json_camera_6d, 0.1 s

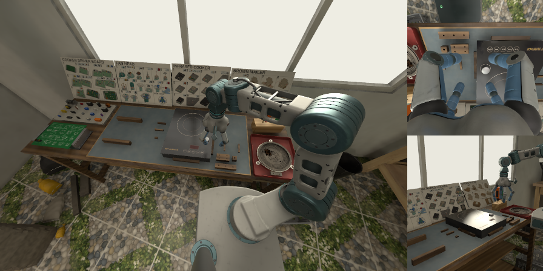R 51 6 668, 0 57 82, -61 -65 45, 84, tips 0 -51 158, 52 0 158, 0 51 158, -51 0 158. Base. Head 3 55. Camera 761, 0 -57 -82
{"arm": {"position": [0.051, 0.006, 0.668], "rotation": [-0.792, 0.500, -0.352, -0.611, -0.651, 0.450], "gripper": 0.084, "thumb": [0.000, -0.051, 0.158], "index": [0.052, 0.000, 0.158], "middle": [0.000, 0.051, 0.158], "ring": [-0.051, 0.000, 0.158]}, "base": [0.000, 0.000, 0.000], "head": [0.054, 0.961]}

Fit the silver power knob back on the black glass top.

{"done": true}
